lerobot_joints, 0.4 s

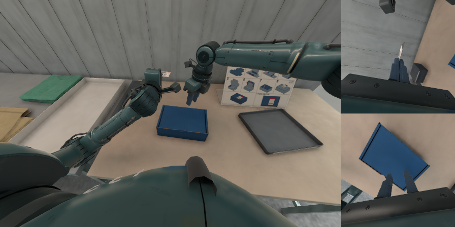R joints 102 13 -105 79 105 -73 9, 516 -3 197, 5 12 -99, 80 -60 -3, 30. L joints 33 27 -42 129 -19 -80 -39, 531 145 295, 99 6 -14, -14 0 -99, 0. Torso joints 411. Base. Head 11 47. Camera 107 15 538, 67 13 -73, 19 -98 0
{"right_j1.pos": 102.4, "right_j2.pos": 13.4, "right_j3.pos": -105.1, "right_j4.pos": 78.5, "right_j5.pos": 105.1, "right_j6.pos": -73.3, "right_j7.pos": 8.9, "right_grip.pos": 27, "left_j1.pos": 33.3, "left_j2.pos": 27.3, "left_j3.pos": -42.1, "left_j4.pos": 129.2, "left_j5.pos": -18.6, "left_j6.pos": -79.9, "left_j7.pos": -39.1, "left_grip.pos": 0, "t1.pos": 410.7, "forward.pos": 0.0, "left.pos": 0.0, "turn_left.pos": 0.0, "pan.pos": 11.1, "tilt.pos": 47.1}

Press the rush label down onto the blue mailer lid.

{"right_j1.pos": 100.4, "right_j2.pos": 10.3, "right_j3.pos": -107.2, "right_j4.pos": 70.2, "right_j5.pos": 105.4, "right_j6.pos": -75.8, "right_j7.pos": 15.3, "right_grip.pos": 27, "left_j1.pos": 25.5, "left_j2.pos": 21.3, "left_j3.pos": -54.0, "left_j4.pos": 124.7, "left_j5.pos": -36.6, "left_j6.pos": -78.7, "left_j7.pos": -31.1, "left_grip.pos": 0, "t1.pos": 411.0, "forward.pos": 0.0, "left.pos": 0.1, "turn_left.pos": 0.0, "pan.pos": 10.9, "tilt.pos": 47.1}
